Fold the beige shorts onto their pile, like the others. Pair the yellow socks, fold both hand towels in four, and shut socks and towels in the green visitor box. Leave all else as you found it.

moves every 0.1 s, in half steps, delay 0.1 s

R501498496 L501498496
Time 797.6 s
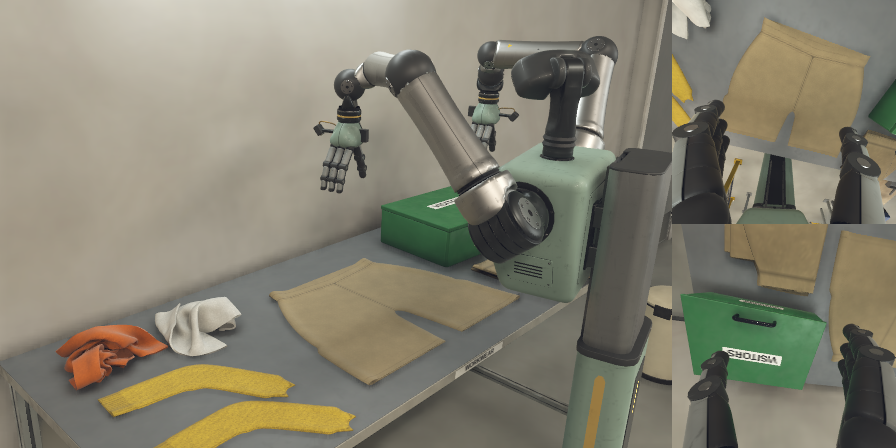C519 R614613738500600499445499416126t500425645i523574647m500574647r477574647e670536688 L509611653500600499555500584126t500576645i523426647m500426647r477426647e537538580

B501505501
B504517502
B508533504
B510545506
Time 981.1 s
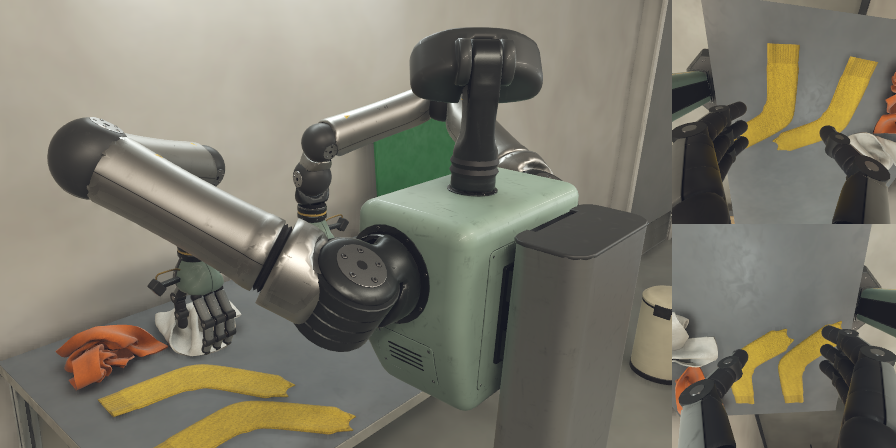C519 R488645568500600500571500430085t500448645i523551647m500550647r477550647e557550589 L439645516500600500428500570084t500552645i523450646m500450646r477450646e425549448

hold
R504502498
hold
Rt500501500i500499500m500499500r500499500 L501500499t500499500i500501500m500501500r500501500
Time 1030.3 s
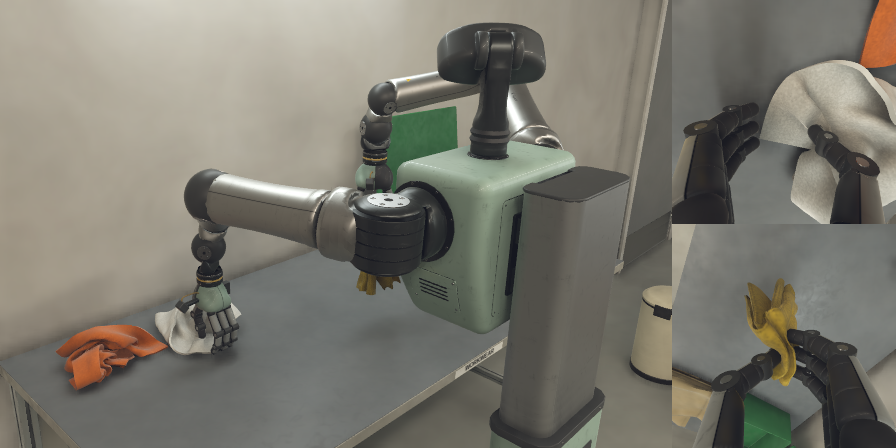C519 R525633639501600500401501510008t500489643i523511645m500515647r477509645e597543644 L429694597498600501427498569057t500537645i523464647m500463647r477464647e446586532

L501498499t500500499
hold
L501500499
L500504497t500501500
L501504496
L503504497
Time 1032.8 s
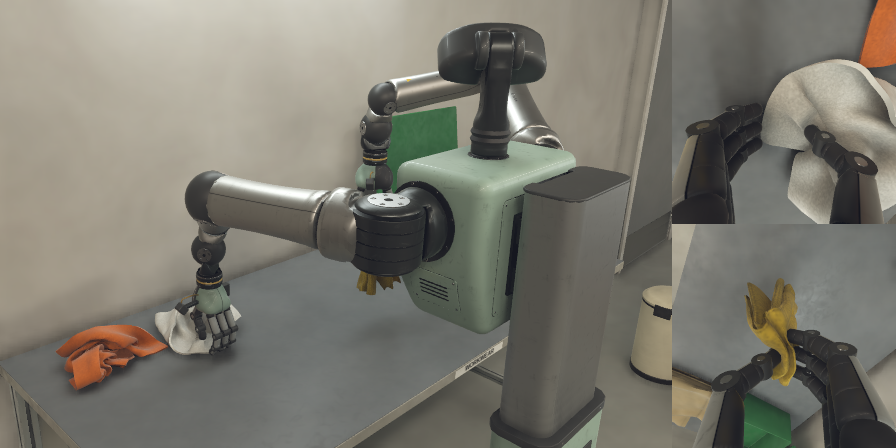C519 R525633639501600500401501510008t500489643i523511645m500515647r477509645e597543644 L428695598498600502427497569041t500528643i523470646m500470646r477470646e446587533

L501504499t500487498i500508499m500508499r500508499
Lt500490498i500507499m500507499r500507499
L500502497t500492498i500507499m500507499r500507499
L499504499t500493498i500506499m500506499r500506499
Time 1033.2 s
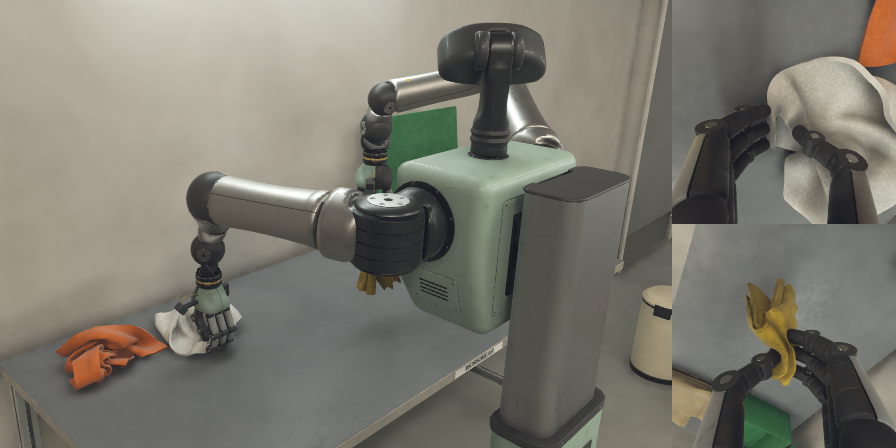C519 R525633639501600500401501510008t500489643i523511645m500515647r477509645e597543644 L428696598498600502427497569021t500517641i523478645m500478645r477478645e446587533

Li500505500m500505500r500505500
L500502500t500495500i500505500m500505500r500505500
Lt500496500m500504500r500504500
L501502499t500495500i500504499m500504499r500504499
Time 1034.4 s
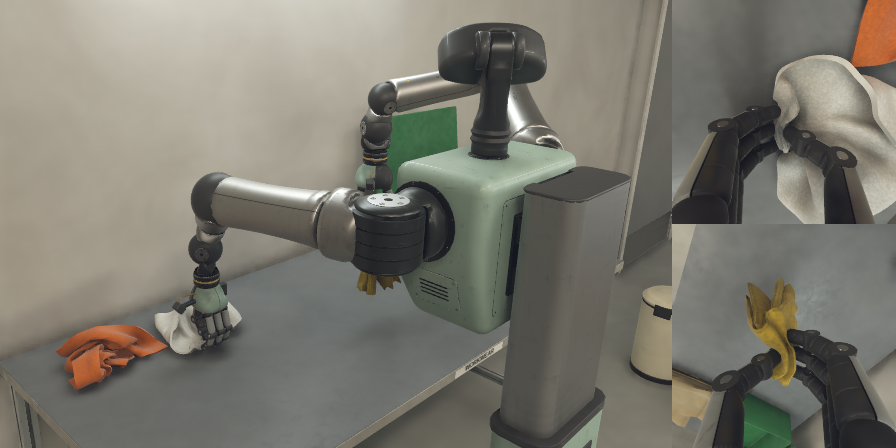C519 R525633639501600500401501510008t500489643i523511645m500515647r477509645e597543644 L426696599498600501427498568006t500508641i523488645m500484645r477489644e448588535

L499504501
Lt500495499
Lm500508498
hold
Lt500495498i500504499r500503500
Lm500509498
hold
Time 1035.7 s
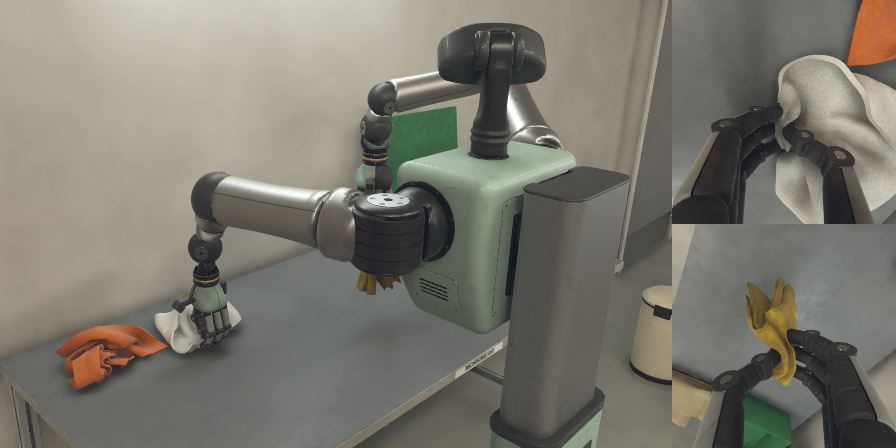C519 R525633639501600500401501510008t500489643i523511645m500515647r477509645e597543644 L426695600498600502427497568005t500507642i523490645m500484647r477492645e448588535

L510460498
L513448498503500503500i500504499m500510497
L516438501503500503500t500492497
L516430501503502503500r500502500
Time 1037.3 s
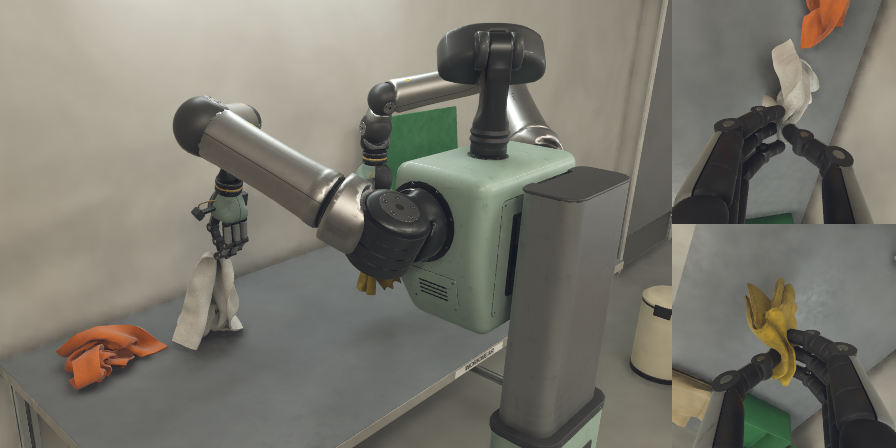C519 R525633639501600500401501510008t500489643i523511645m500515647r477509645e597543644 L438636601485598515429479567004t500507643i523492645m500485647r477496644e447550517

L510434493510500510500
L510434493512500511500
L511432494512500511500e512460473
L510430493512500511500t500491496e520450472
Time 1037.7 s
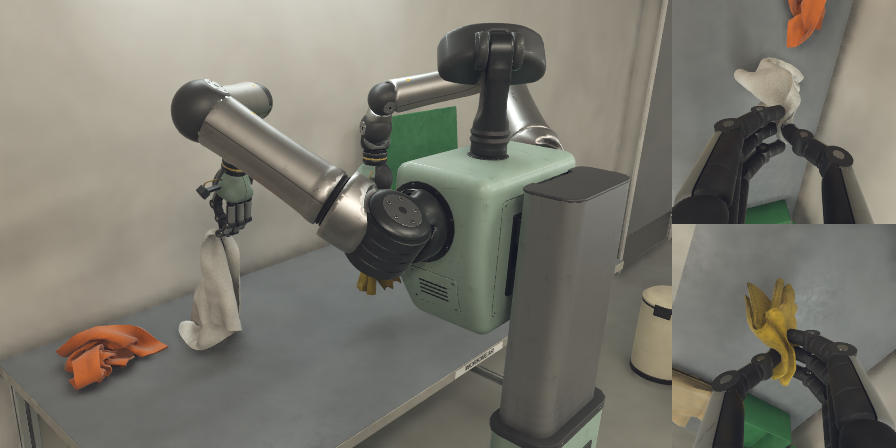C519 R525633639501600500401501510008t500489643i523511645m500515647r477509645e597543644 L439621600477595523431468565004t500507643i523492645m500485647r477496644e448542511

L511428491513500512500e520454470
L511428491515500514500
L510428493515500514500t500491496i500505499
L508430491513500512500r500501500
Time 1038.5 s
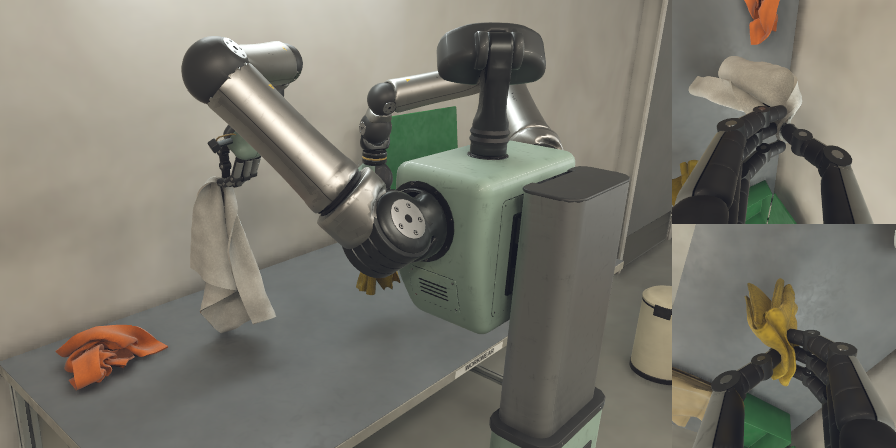C519 R525633639501600500401501510008t500489643i523511645m500515647r477509645e597543644 L443591597460582541440442556003t500506643i523494645m500486647r477497644e457525496

L508436491515500514500r500501500
L507440493515500514500
L507444493515500514500
L508446491513500512500
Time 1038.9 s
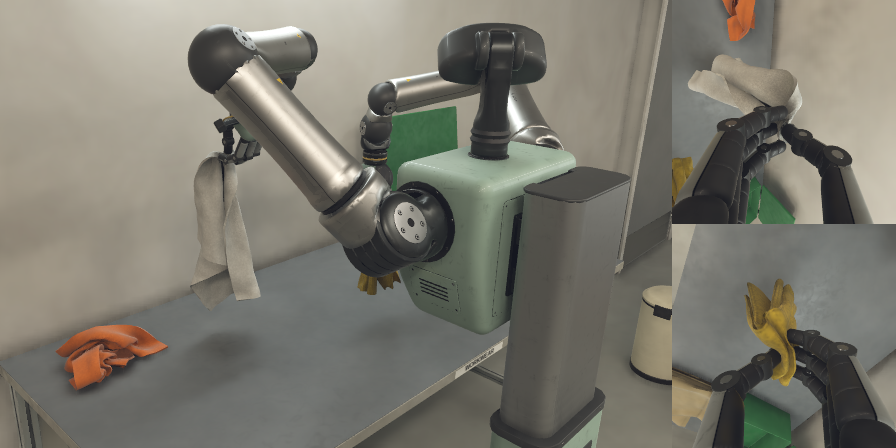C519 R525633639501600500401501510008t500489643i523511645m500515647r477509645e597543644 L444579597452572549447431549002t500506643i523495644m500486647r477497644e460522491

L508448491513500512500
L508452494513500512500e515486484
L507458496513500512500
L505462494510500512500t500491496
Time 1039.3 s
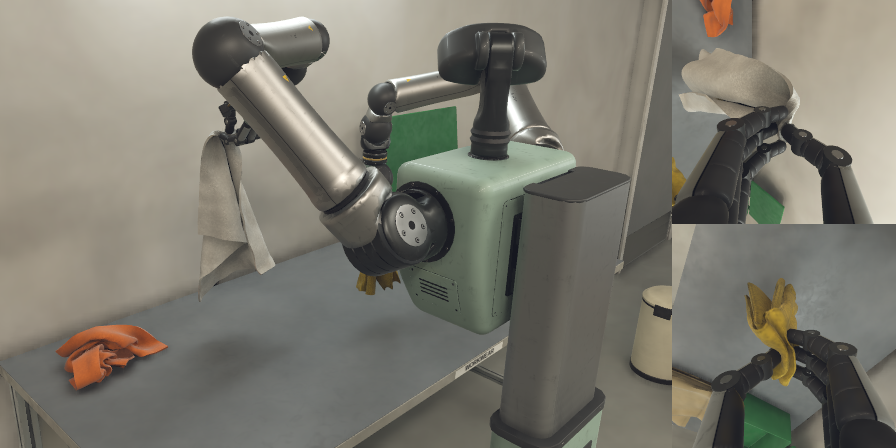C519 R525633639501600500401501510008t500489643i523511645m500515647r477509645e597543644 L445568596446562556454422542002t500506642i523495644m500486647r477497644e463519486

L504466493510500510500
L505472494510500510500
L505478494510500510500
L504484496509500508500t500490495m500512496
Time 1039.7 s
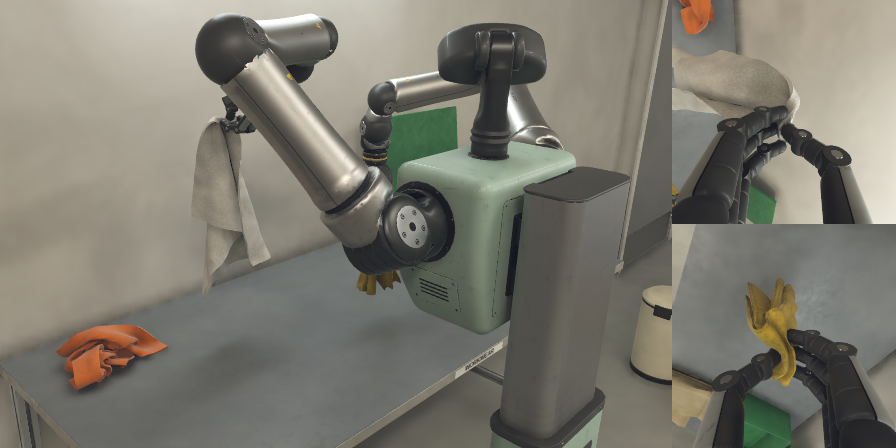C519 R525633639501600500401501510008t500489643i523511645m500515647r477509645e597543644 L446562595441554560460416536002t500506643i523495644m500486647r477497644e464518484

L503490497507500507500
hold
Li500503499
L503498497501500501500
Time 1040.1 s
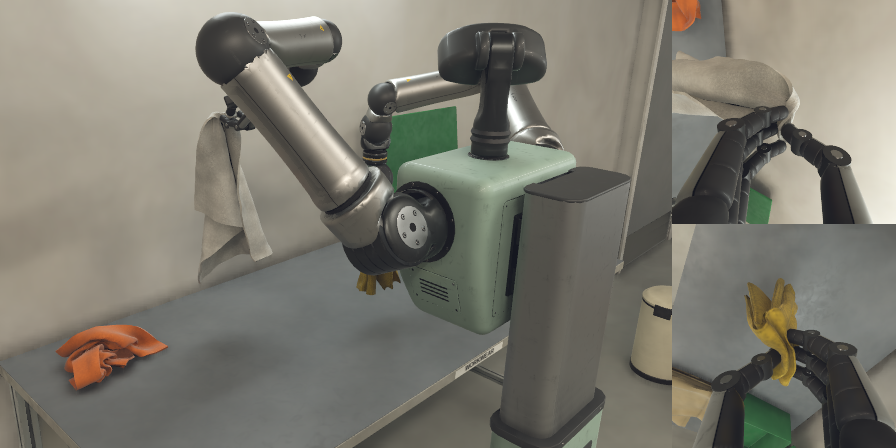C519 R525633639501600500401501510008t500489643i523511645m500515647r477509645e597543644 L446561595440550562462414534002t500506643i523496644m500486647r477497644e464518483

L503498497
hold
hold
hold
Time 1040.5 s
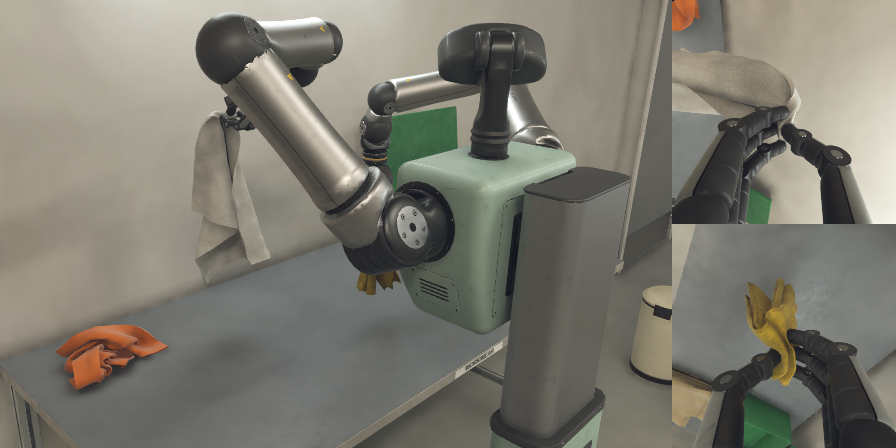C519 R525633639501600500401501510008t500489643i523511645m500515647r477509645e597543644 L446561595439550562463413533002t500506643i523496644m500486647r477497644e464518483

hold
hold
hold
hold
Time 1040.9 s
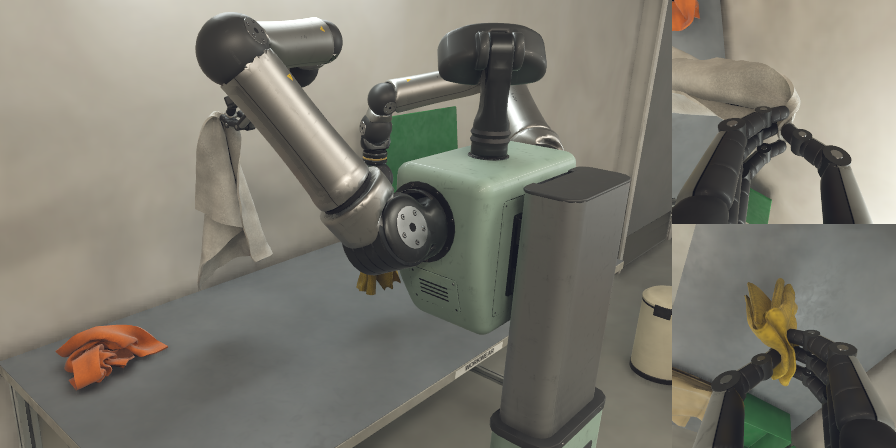C519 R525633639501600500401501510008t500489643i523511645m500515647r477509645e597543644 L446561595439550562463413533002t500506643i523496644m500486647r477497644e464518483

hold
hold
hold
hold
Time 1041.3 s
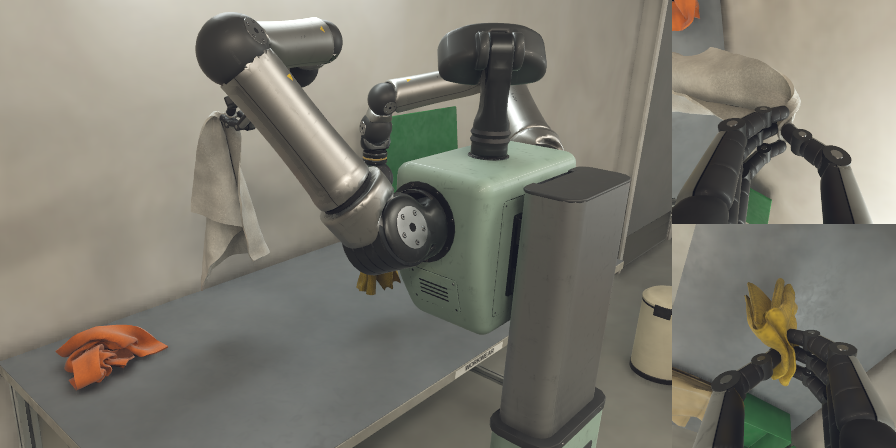C519 R525633639501600500401501510008t500489643i523511645m500515647r477509645e597543644 L446561595439550562463413533002t500506643i523496644m500486647r477497644e464518483

hold
hold
hold
hold
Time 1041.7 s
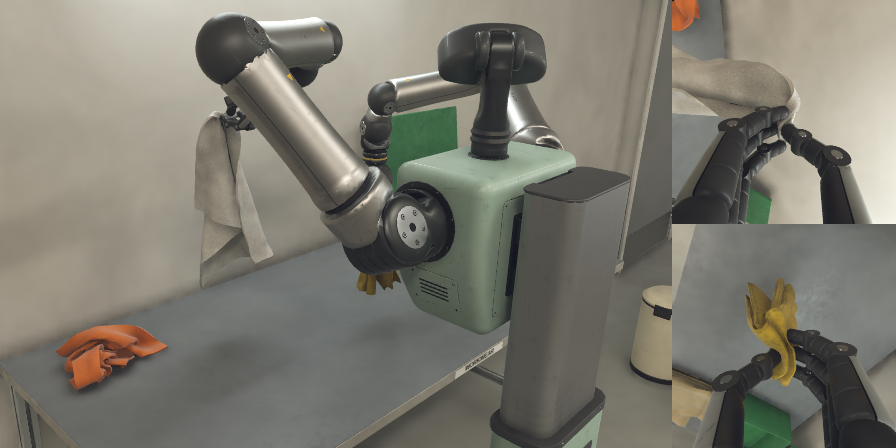C519 R525633639501600500401501510008t500489643i523511645m500515647r477509645e597543644 L446561595439550562463413533002t500506643i523496644m500486647r477497644e464518483

hold
hold
hold
hold
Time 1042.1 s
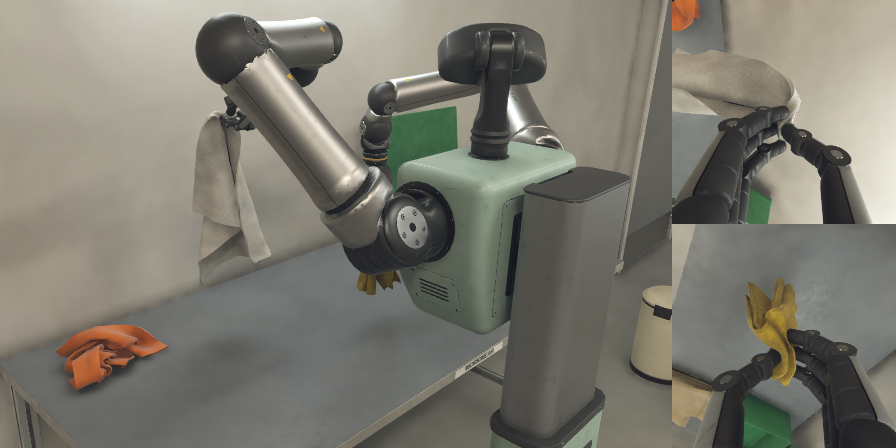C519 R525633639501600500401501510008t500489643i523511645m500515647r477509645e597543644 L446561595439550562463413533002t500506643i523496644m500486647r477497644e464518483

hold
hold
hold
hold
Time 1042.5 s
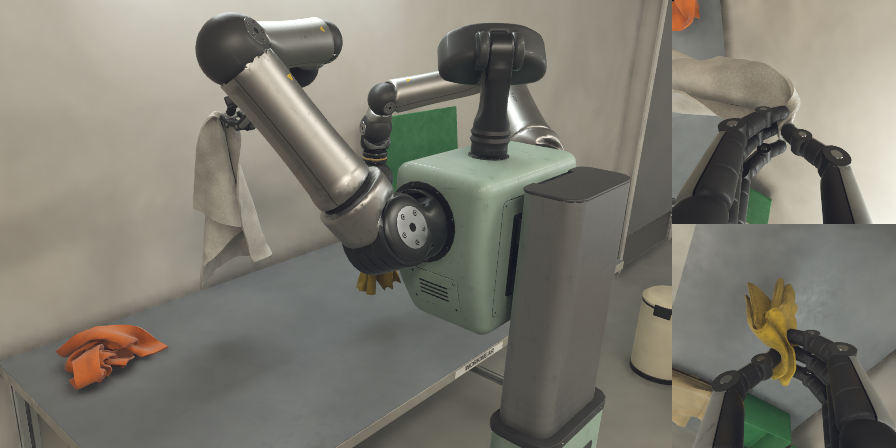C519 R525633639501600500401501510008t500489643i523511645m500515647r477509645e597543644 L446561595439550562463413533002t500506643i523496644m500486647r477497644e464518483

hold
hold
hold
R501498499500492500500
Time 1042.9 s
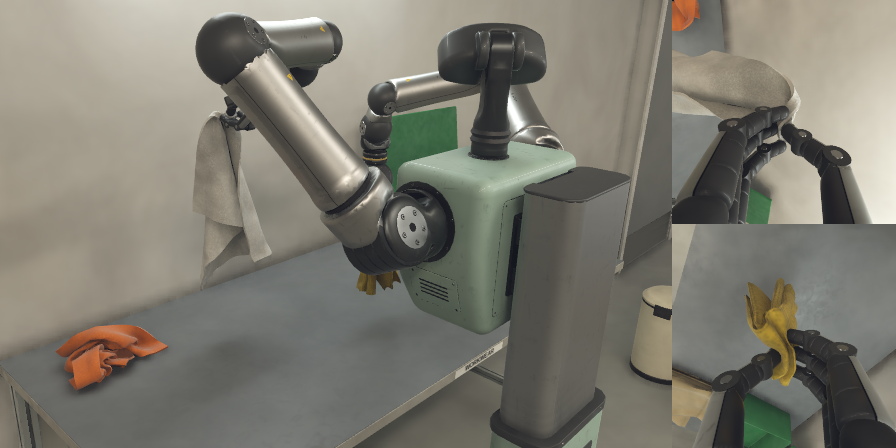C519 R525633639501600500401501510008t500489643i523511645m500515647r477509645e597543644 L446561595439550562463413533002t500506643i523496644m500486647r477497644e464518483

R500498500503484500500
R499496504503480500500
R497496506503478500500
R496494507504476498500
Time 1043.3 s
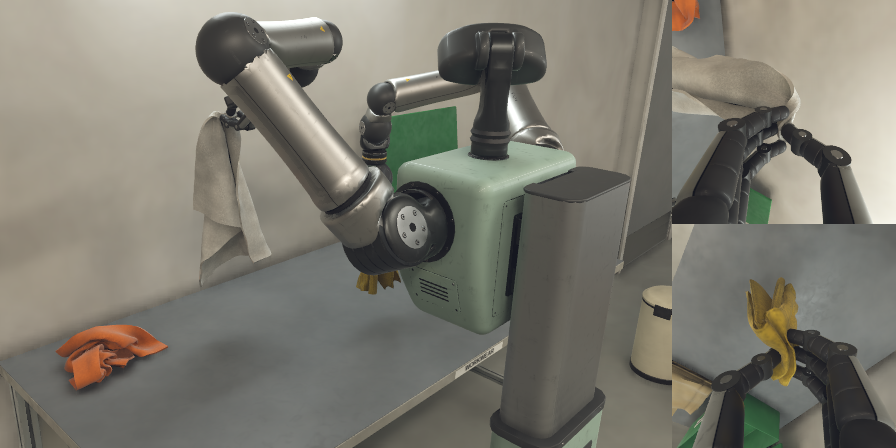C519 R524633640501600501400501496008t500489643i523511645m500515647r477509645e596543643 L446561595439550562463413533002t500506643i523496644m500486647r477497644e464518483

R496494510504474498500
R496492513504472498500
R495492514504472498500
R495492517504470498500
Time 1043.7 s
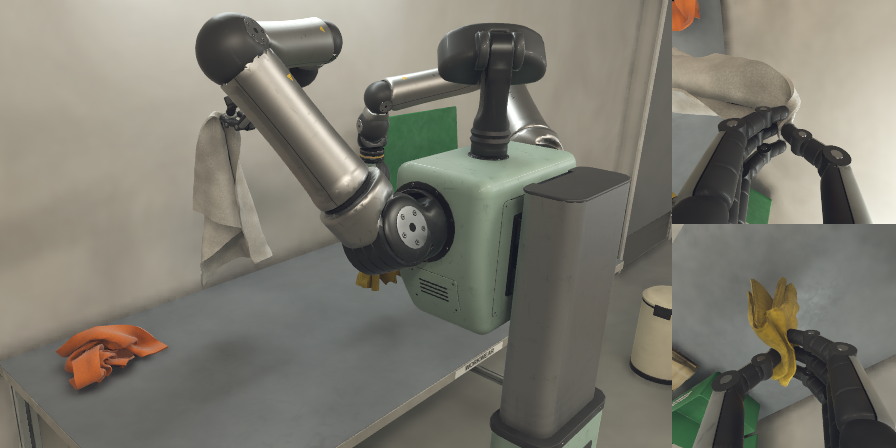C519 R523632643502600505403503476008t500489643i523511645m500515647r477509645e594541642 L446561595439550562463413533002t500506643i523496644m500486647r477497644e464518483

R495492517504468498500e488488492
R494492519504466498500e488486492
R492490520506464500500e488490492
R492490523506464500500e490492493
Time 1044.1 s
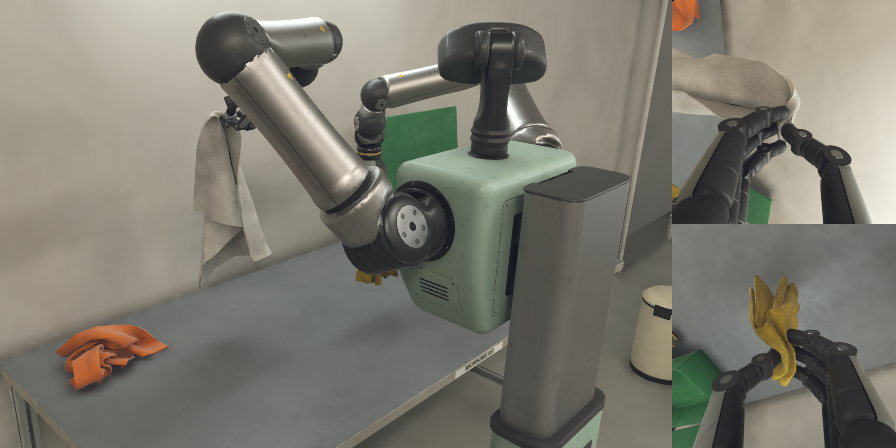C519 R521630648501600508412505452008t500490643i523511645m500515647r477509645e593539641 L446561595439550562463413533002t500506643i523496644m500486647r477497644e464518483

R492490523504464498500
R491488524504462498500
R491488524507462498500
R491488527507460498500
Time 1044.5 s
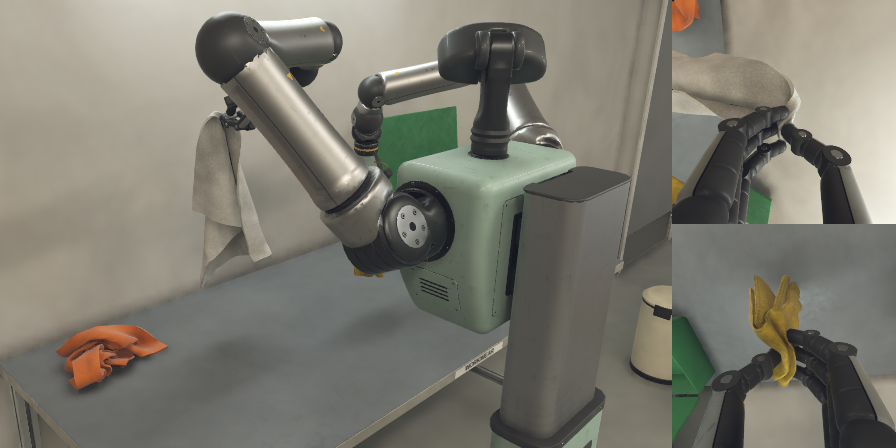C519 R519628654500599511429508430008t500490643i523511645m500515647r477509645e591537640 L446561595439550562463413533002t500506643i523496644m500486647r477497644e464518483

R491490527506460500500
R491490527506460500500
R491488527507460498500
R491488527506462497500e488490489
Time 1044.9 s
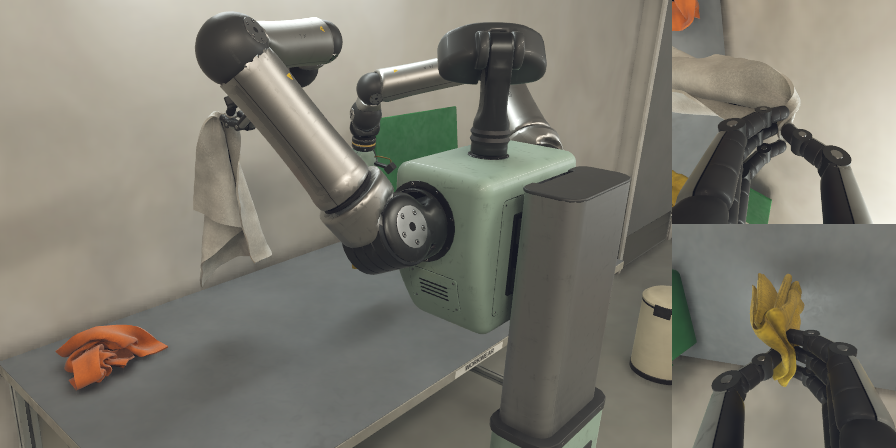C519 R517626660497599515453512413007t500490643i523510645m500515647r477509645e591536639 L446561595439550562463413533002t500506643i523496644m500486647r477497644e464518483

R491488527506462497500e491500497
R491488524506462500500e497512509
R491490524506462500500
R494490527506462497500
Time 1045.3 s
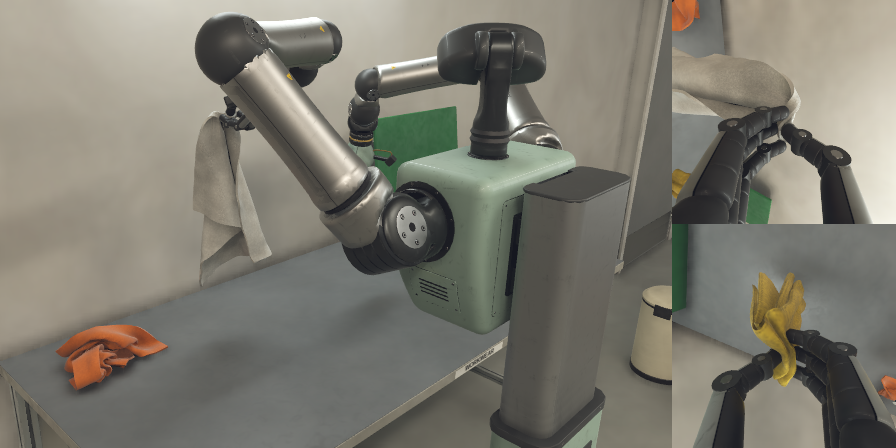C519 R514624666494598517479515403007t500490643i523510645m500515647r477509645e591536639 L446561595439550562463413533002t500506643i523496644m500486647r477497644e464518483

R492488526506462497500e494506503
R492488523506464500500e499514510
R494492521506464500500
R494492521504466498500
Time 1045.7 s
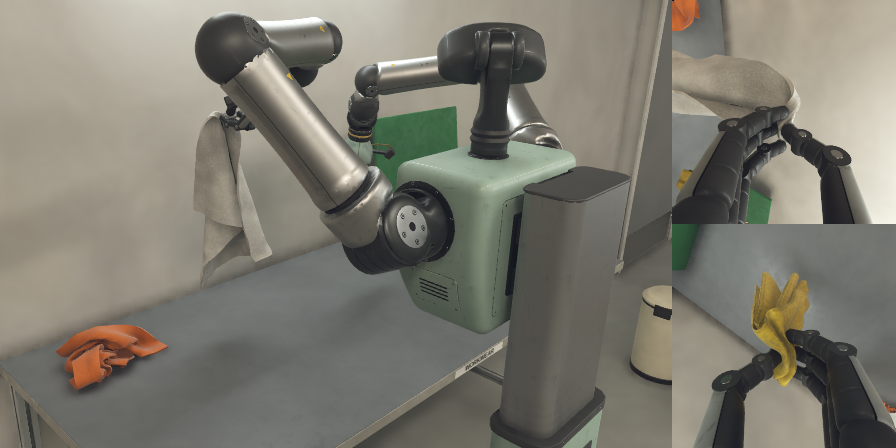C519 R512623672490598518507519402007t500490643i523510645m500515647r477509645e591538640 L446561595439550562463413533002t500506643i523496644m500486647r477497644e464518483

R494490519504466498500e494508503
R493490516506468500500e497514509
R495492514506470500500e496512507
R496494516504472498500
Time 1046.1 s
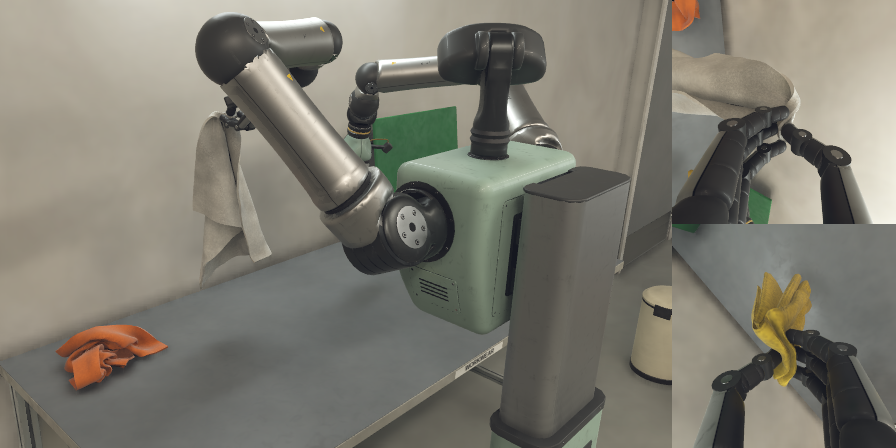C519 R510621676487597518530522407007t500490643i523510645m500515647r477509645e591539641 L446561595439550562463413533002t500506643i523496644m500486647r477497644e464518483

R498494511504472498500
R497494509503474500500e496506504
R499494507503478500500e499514510
R502496504503480500500
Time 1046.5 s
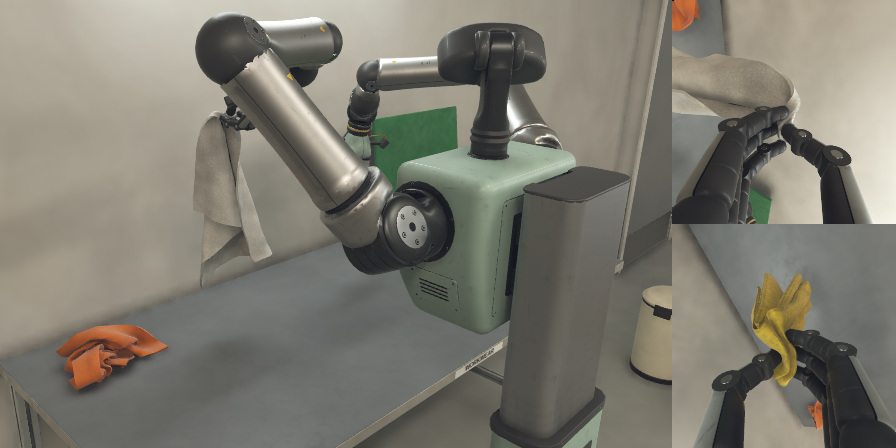C519 R509620679484597517548523415007t500490643i523510645m500515647r477509645e592541642 L446561595439550562463413533002t500506643i523496644m500486647r477497644e464518483

R500496500503482500500
R500498500
R500498497501496499500
hold
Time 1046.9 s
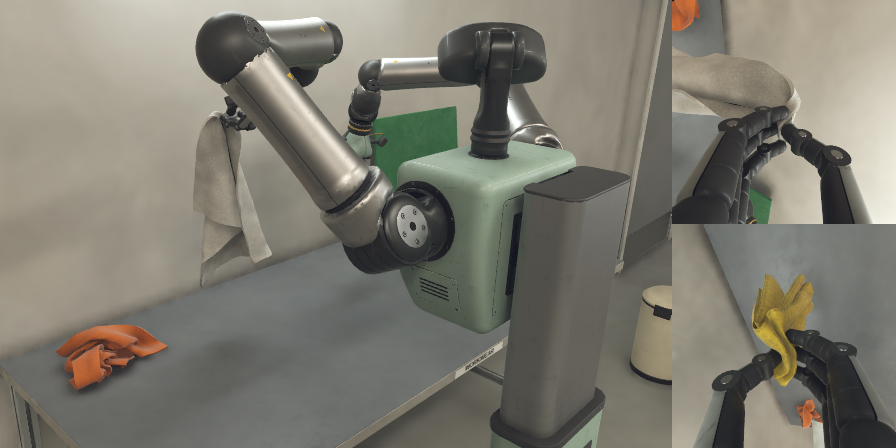C519 R509620679483597517555524420007t500490643i523510645m500515647r477509645e592541642 L446561595439550562463413533002t500506643i523496644m500486647r477497644e464518483

hold
hold
B500497500
B502490500
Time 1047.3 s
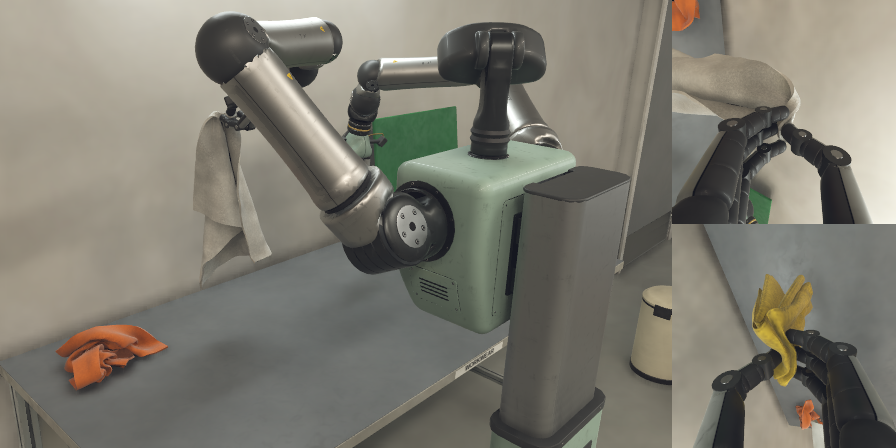C519 R509620679483597517555524420007t500490643i523510645m500515647r477509645e592541642 L446561595439550562463413533002t500506643i523496644m500486647r477497644e464518483

R503498500 B503481500
B505472500
B506462500
B508454501
